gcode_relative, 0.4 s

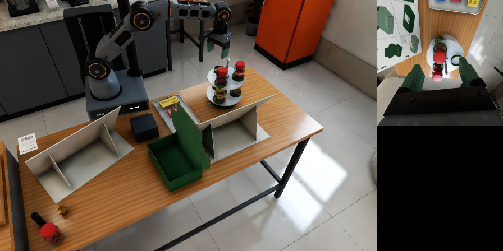R 160 554 1174, 1 -2 -100, -88 -47 0, 76. Base. Camera 1212 97 1864, -66 20 -73, 28 96 0

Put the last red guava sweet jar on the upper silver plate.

G91 G1 X52.2 Y-88.2 Z13.9 A-2.0 B-0.9 C-29.9 S75.8
